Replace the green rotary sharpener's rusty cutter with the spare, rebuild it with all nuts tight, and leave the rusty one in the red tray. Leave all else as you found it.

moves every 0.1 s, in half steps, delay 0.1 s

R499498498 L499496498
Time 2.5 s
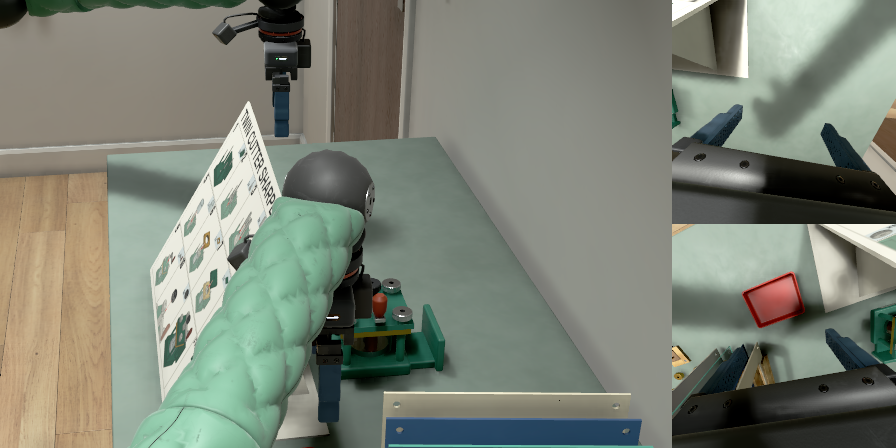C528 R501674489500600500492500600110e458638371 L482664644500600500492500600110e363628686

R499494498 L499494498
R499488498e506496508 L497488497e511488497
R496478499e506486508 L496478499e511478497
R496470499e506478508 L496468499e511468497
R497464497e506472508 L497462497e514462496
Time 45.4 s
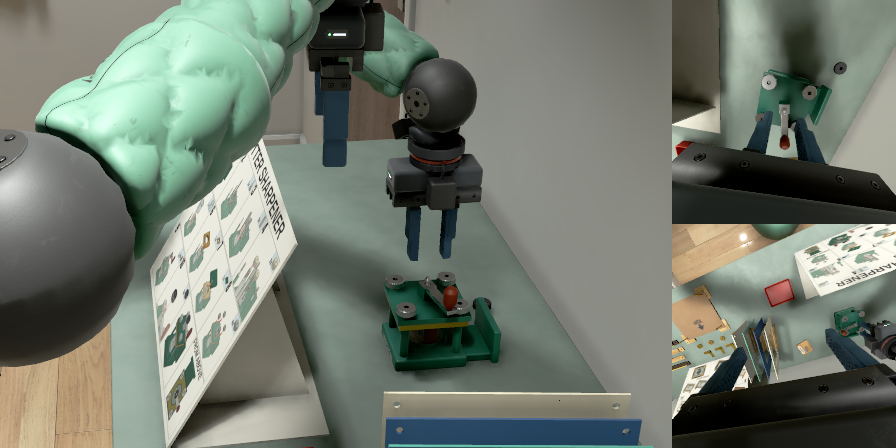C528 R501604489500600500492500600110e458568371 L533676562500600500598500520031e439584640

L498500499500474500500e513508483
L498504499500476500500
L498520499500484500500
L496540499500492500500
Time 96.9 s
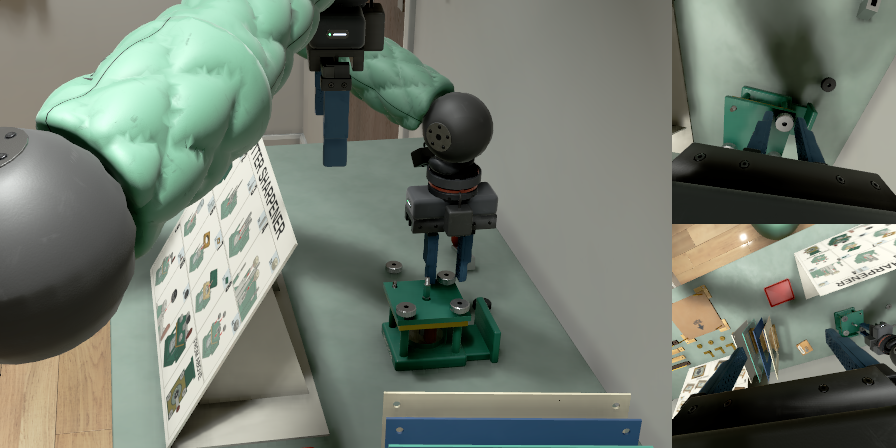C528 R501604489500600500492500600110e458567371 L540690572500600500598500518031e439594640

L498496499500616500500e514510481
L498496499500614500500
L498494499501614498500e513510483
L496498499500614500500
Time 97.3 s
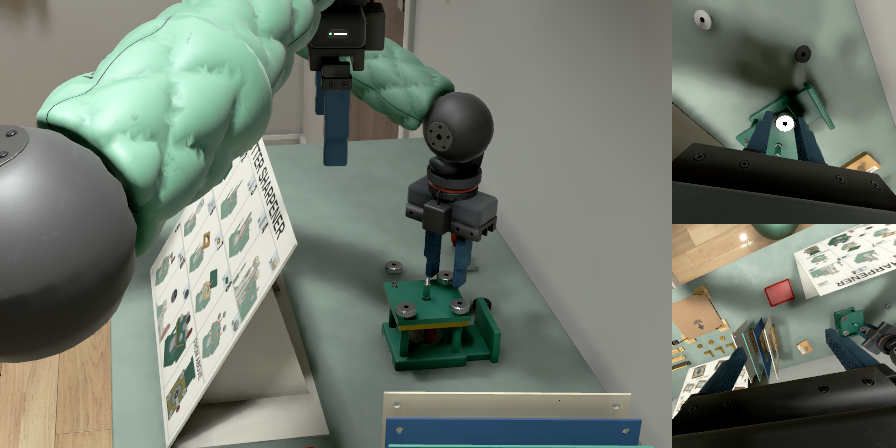C528 R501604489500600500492500600110e458567371 L541690572500600500573500432031e439595640

L498496499500616500500e511514484
L498496499500610500487
L498496499500576500500
L498498499500532500500
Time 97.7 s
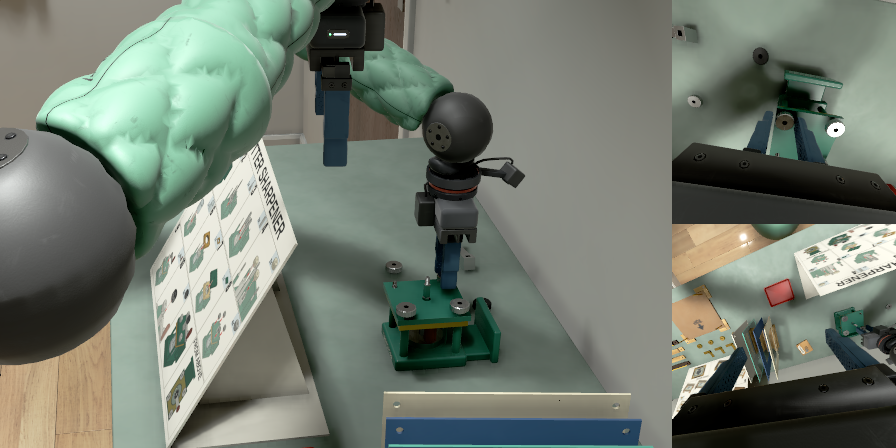C528 R501604489500600500492500600110e458567371 L540690572500600500501500400031e439596640

hold
L498498499500498500500
L498498499500464500492e514504481
L498498499501420498500
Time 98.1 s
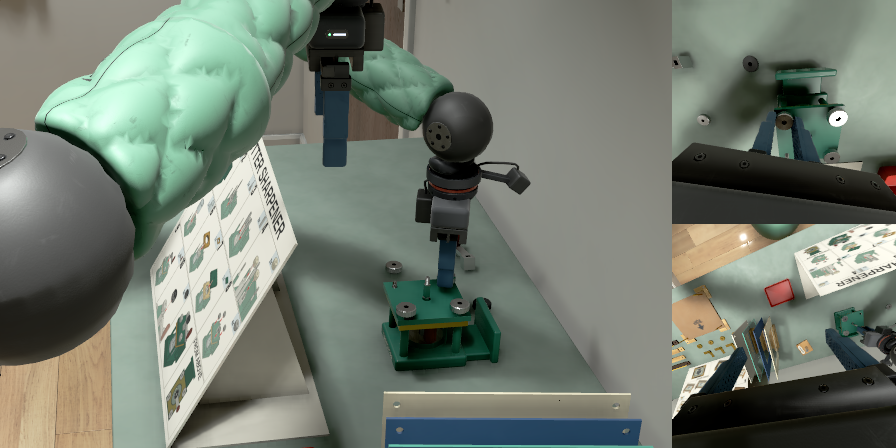C528 R501604489500600500492500600110e458568371 L540690572500600500487500401023e439596640

L498498499501392498500e511506484
L498498501500384500500
L498498501500384500500e516508480
L498498501500382500500
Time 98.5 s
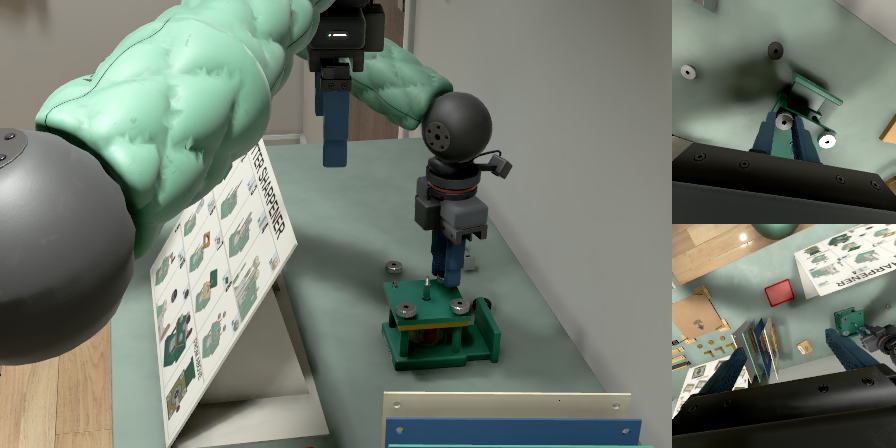C528 R501604489500600500492500600110e458568371 L540690572500600500550500414023e439595640

L498498501500386500500e514506481
L498498501500384500500
L498498501502386501500
L498498501502386501500e511510483
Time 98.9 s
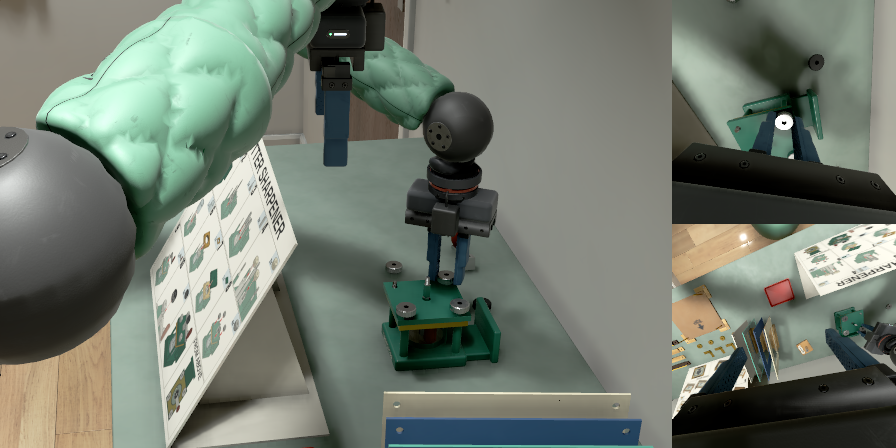C528 R501604489500600500492500600110e458567371 L541690572500600500598500478023e440594640

L496498501500386500500
L496498501500386500500e511506484
L495498503500384500500
L495498503502386501500e514510481
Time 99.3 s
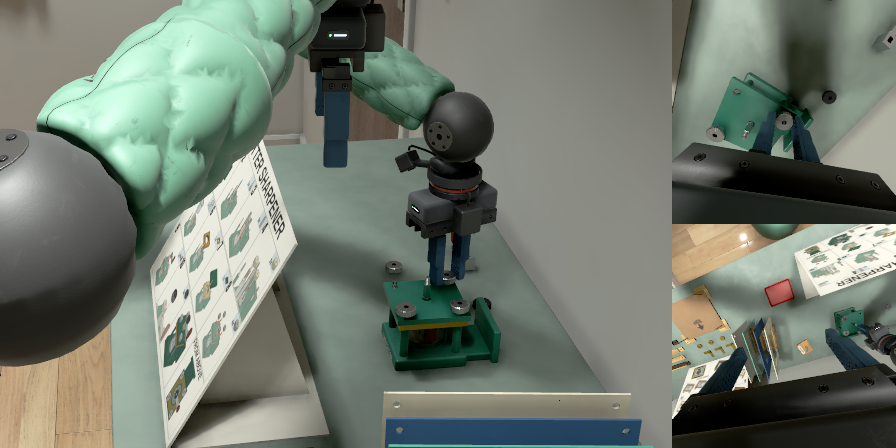C528 R501604489500600500492500600110e458568371 L541690572500600500583500556023e440594640

L496498501502386501500
L496498501500384500500e514506481
L494496500500384500500
L494496500500384500500
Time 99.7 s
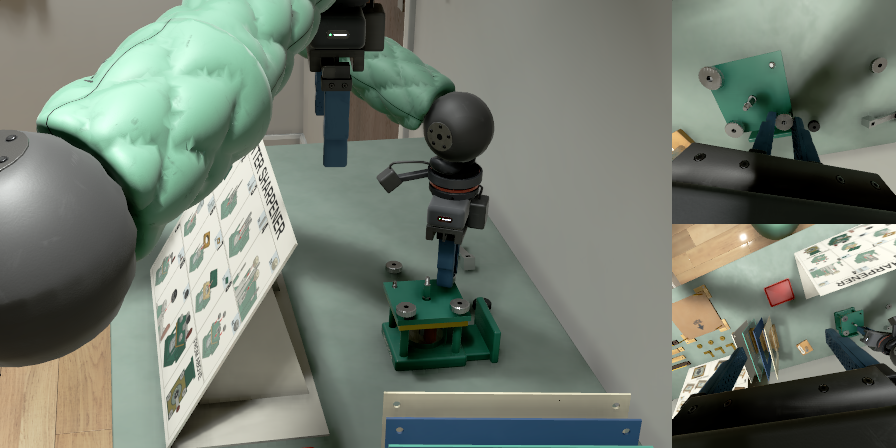C528 R501604489500600500492500600110e458568371 L541690572500600500516500599023e440594640

L494498500500386500500e511510484
L494498500500384500500
L494498500500384500500e514504481
L494498498500384500500
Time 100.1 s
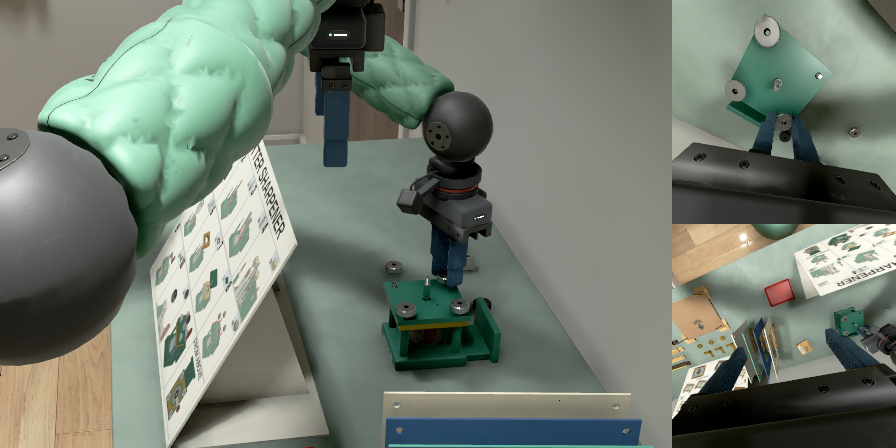C528 R501604489500600500492500600110e458567371 L541690572501600500439500579023e440593640

L494496498500384500500e514508481
L496496499500388500510
L496496499500416500508e514512481
L496498499500458500500
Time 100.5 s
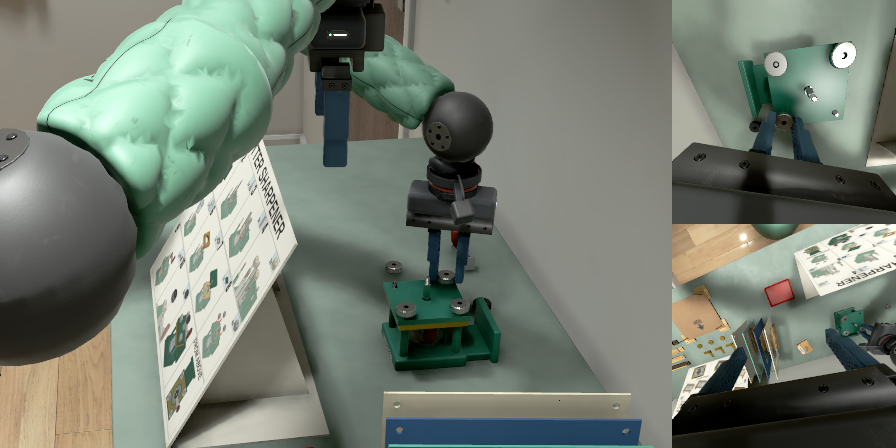C528 R501604489500600500492500600110e458567371 L541690572500600501402500519023e440592639

hold
hold
L498496499500530500500
L498496499500574500500e511510484
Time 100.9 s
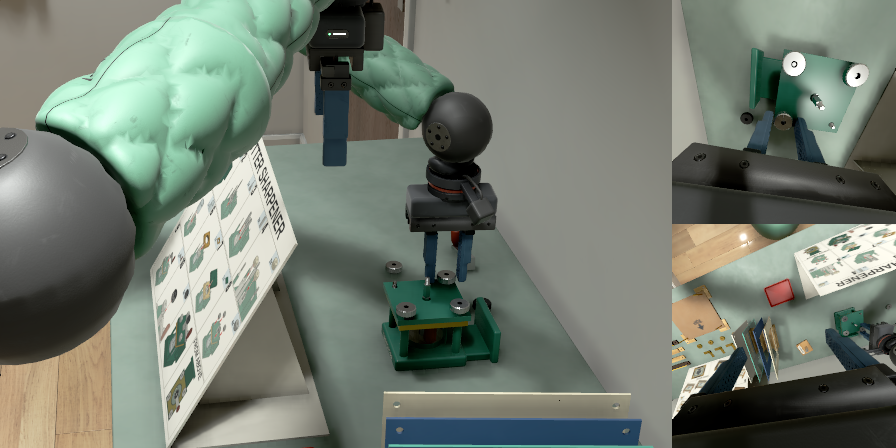C528 R501604489500600500492500600110e458568371 L540690573500600501400500490031e440592639

L498496499500604500500
L499494498500614500500e511514484
L496498499499612502500
L498496499499616502500e514514481
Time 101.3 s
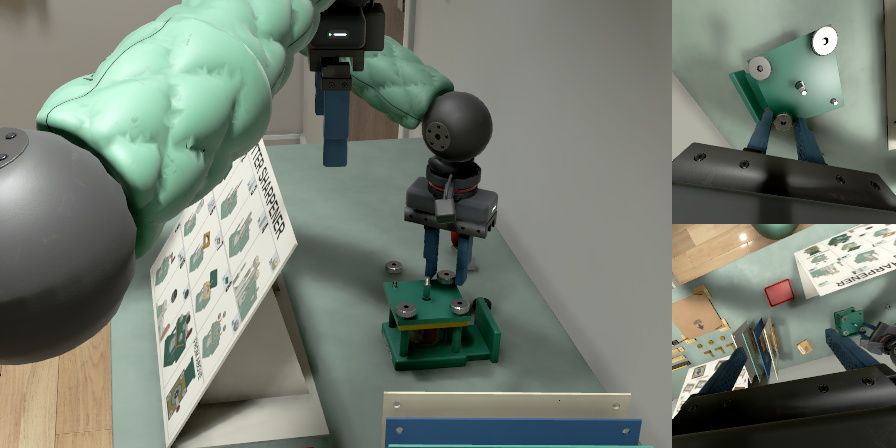C528 R501604489500600500492500600110e458567371 L540690572500600501414500550031e440593640

L498498499500618500500
L499496498500616500500e514512481
L496496499502616501500
L498494499502616501500e514512481
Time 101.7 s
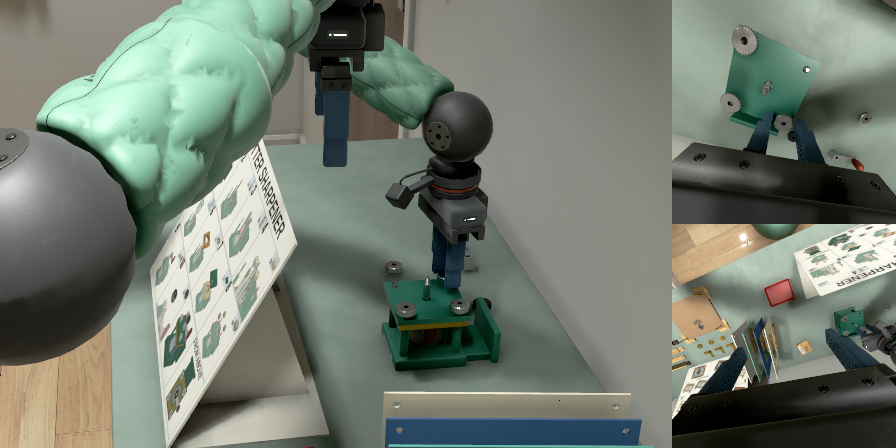C528 R501604489500600500492500600110e458568371 L540690572500600500478500597031e440594640

L496498499500614500500
L498498499500616500500e511516484
L498498499500616500500
L498494499500614500500e511512484
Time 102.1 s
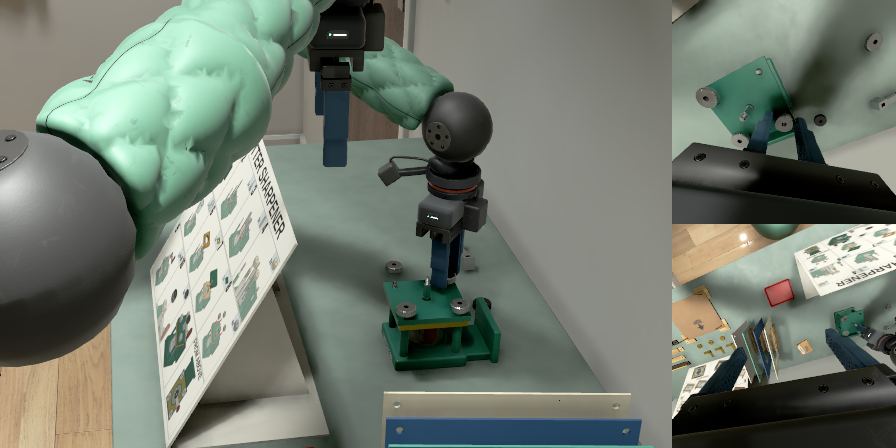C528 R501604489500600500492500600110e458568371 L540690572500600500557500582031e439594640

L496498499500616500500
L498496499500614500500e514508481
L498498499502614501500
L498494499500614500500
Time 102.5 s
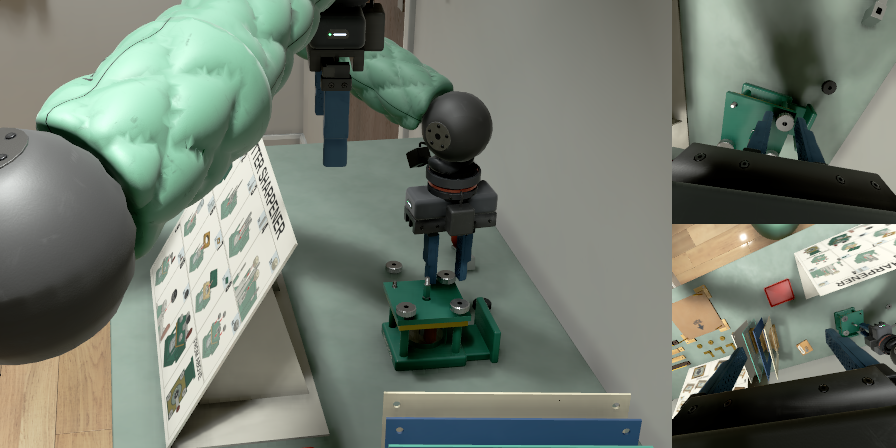C528 R501604489500600500492500600110e458567371 L540690572500600500597500525031e439595640

L496498499500612500500e513516483
L498496499500612500500
L499496498500614500500e514510481
L498498499500614500500
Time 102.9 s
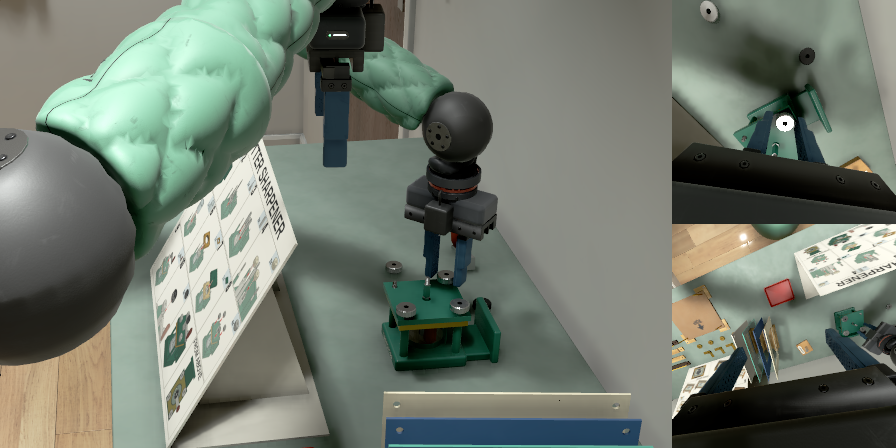C528 R501604489500600500492500600110e458568371 L540690572500600500579500438031e439595640

L498496499500614500500e508512486
L498496499500616500500
L498496499500594500487e514510481
L498498499500552500500
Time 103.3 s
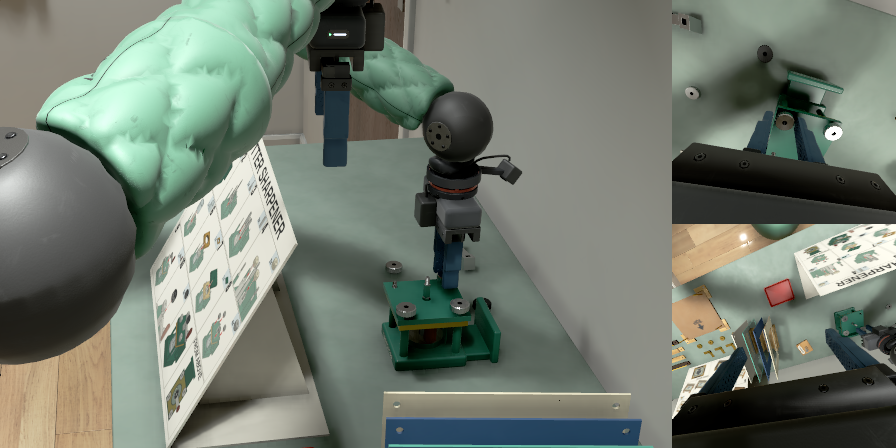C528 R501604489500600500492500600110e458567371 L540690572500600500520500402031e439595640

hold
L498494499501502498500
hold
L498494499500500500492
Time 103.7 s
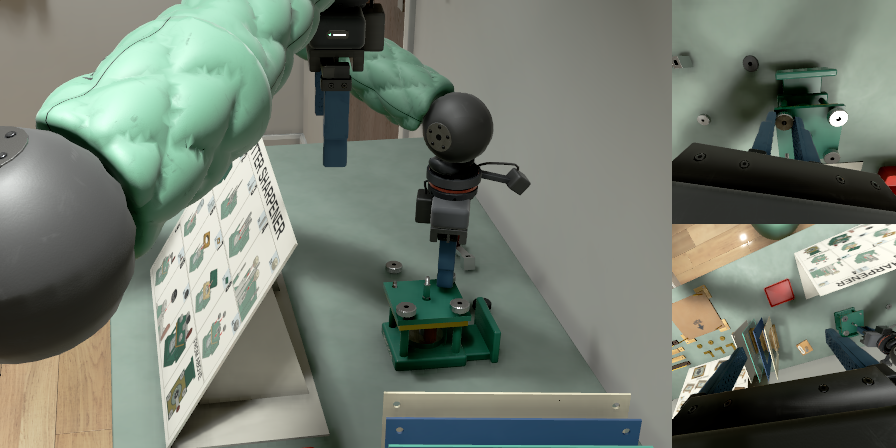C528 R501604489500600500492500600110e458567371 L540690572500600500487500401024e439595640

hold
hold
L498494499500454500500
L498494499501408498500e511508484
L498494499501384498500
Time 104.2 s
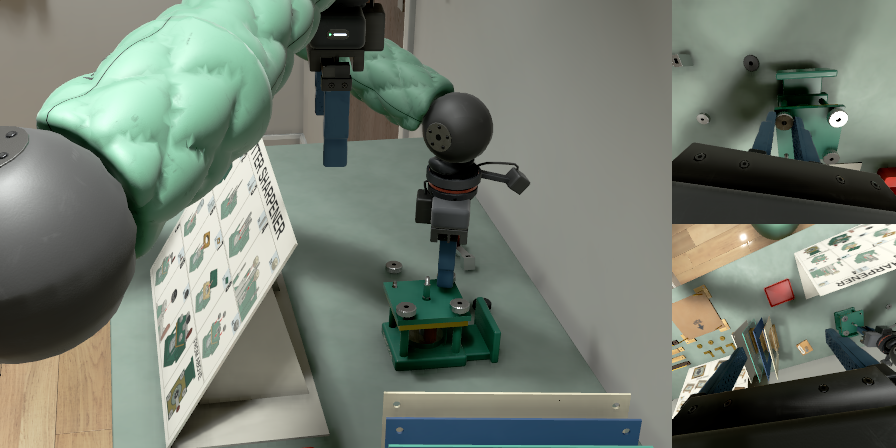C528 R501604489500600500492500600110e458567371 L540690572500600500497500400024e439595640

L498494499500384500500e514506481
L498494501500386500500
L498494501500386500500
L498494501501384498500e513512483
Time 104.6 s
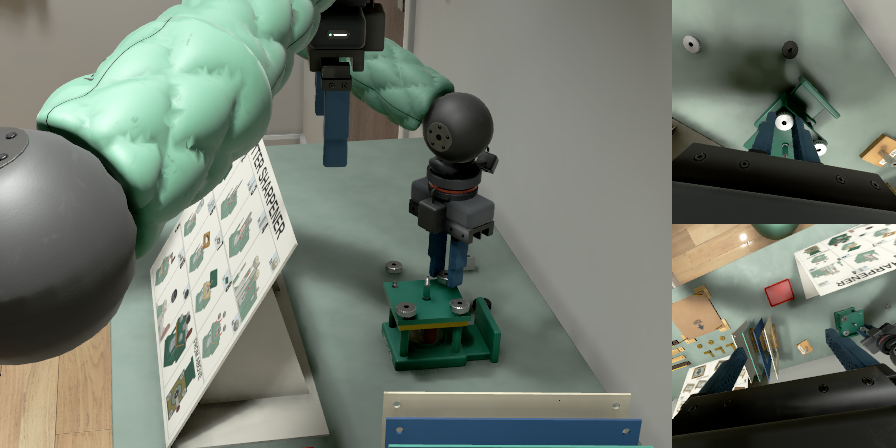C528 R501604489500600500492500600110e458567371 L540690572500600500571500429024e439595640

L498494501501382498500
L498494501500386500500e514504481
L498494501500384500500
L496494501502384501500e511506483
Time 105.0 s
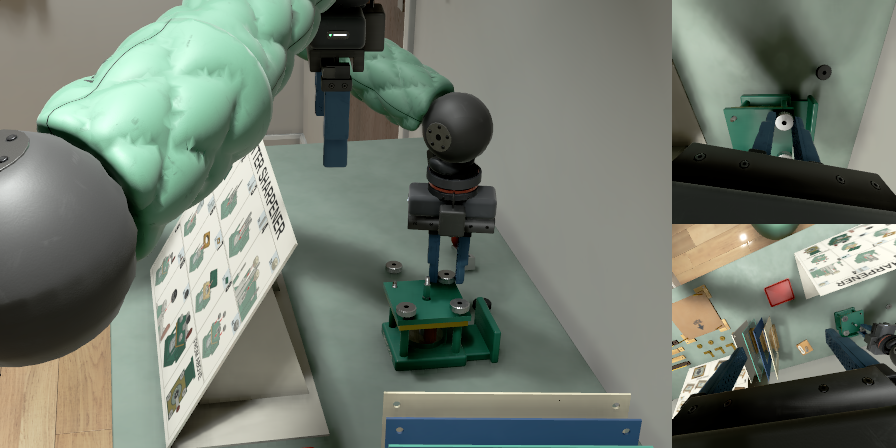C528 R501604489500600500492500600110e458567371 L541690572500600500600500503024e439595640

L495494503502384501500
L495494503500384500500e511506484
L495494503500386500500
L494494500500386500500e514504481
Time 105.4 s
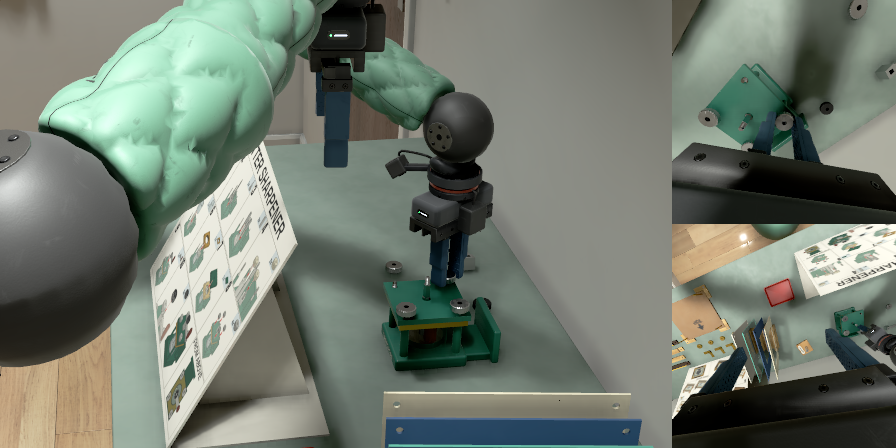C528 R501604489500600500492500600110e458567371 L541690572500600500572500569024e439594640

L494494500500384500500
L496494501500386500500e516508480
L496494501499386502500
L496494501499386502500e514508481
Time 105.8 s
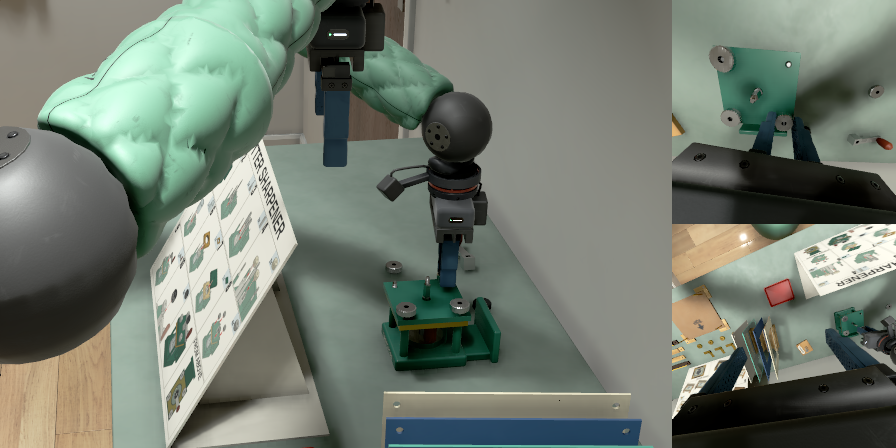C528 R501604489500600500492500600110e458567371 L541690572501600500499500600023e440593640

L496494501500386500500
L496494499500386500500e514506481
L496494499500384500500
L496494499500384500500e514508481
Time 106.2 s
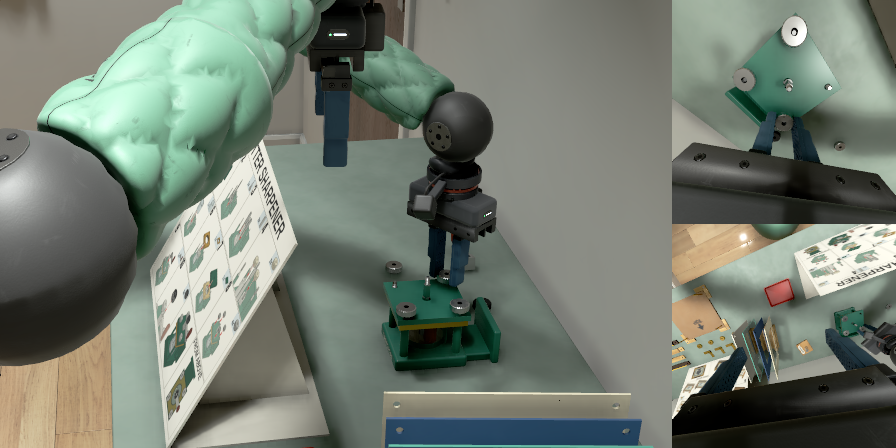C528 R501604489500600500492500600110e458568371 L541690572500600500427500568023e440593640

L496494499500386500500
L496494499500388500500e514508481
L496494499500424500500
L496492499500466500500
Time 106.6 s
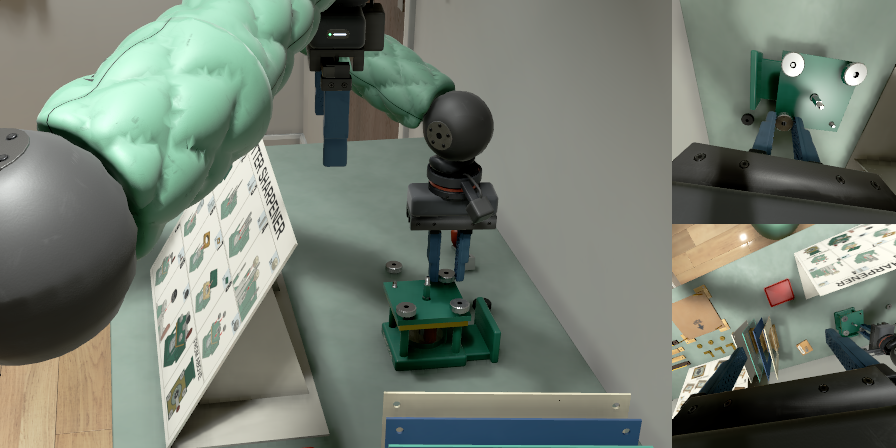C528 R501604489500600500492500600110e458567371 L541690572500600500400500492023e440592639

hold
hold
hold
L498480499
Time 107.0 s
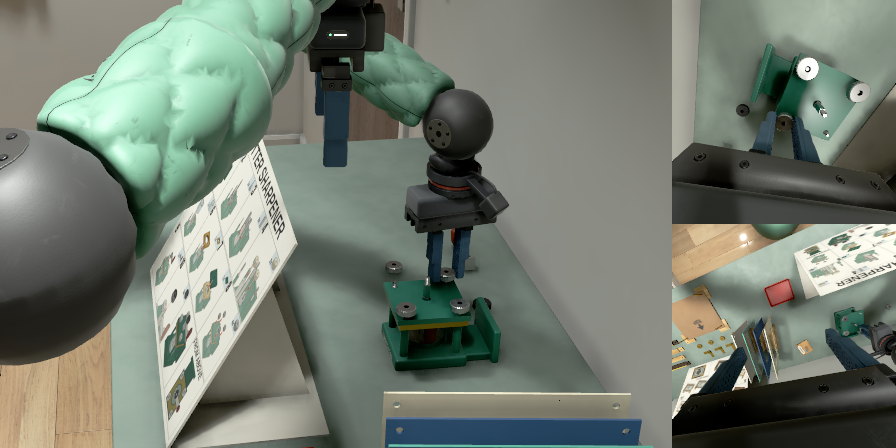C528 R501604489500600500492500600110e458567371 L540689572500600500405500468023e440592640

L498466499502504501500
L500460506500520500500
L502472513500536500500e510498488
L504486520500548500500
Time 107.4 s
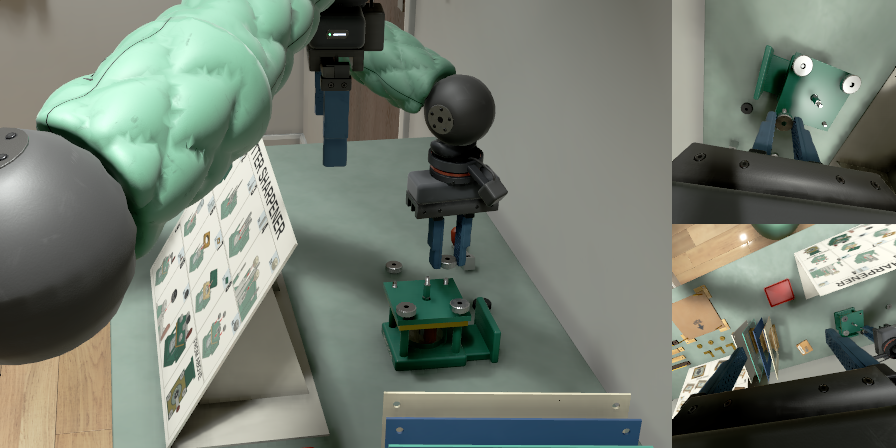C528 R501604489500600500492500600110e458567371 L541684573500600500403500477023e439590640

L506500521500554500500
L507510525500562500500
L510516530500574500500e510526486
L511520534500588500500e513524483
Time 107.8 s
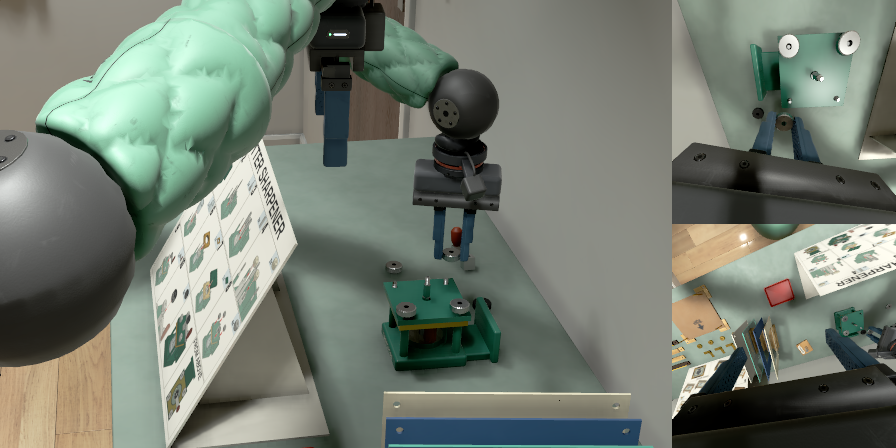C528 R501604489500600500492500600110e458568371 L543685578500600500402500518023e438591641

L512524537500598500500e511530484
L513526539501606498500e513534483
L513526539501606498500e511534484
L513524541502608501500e509532484
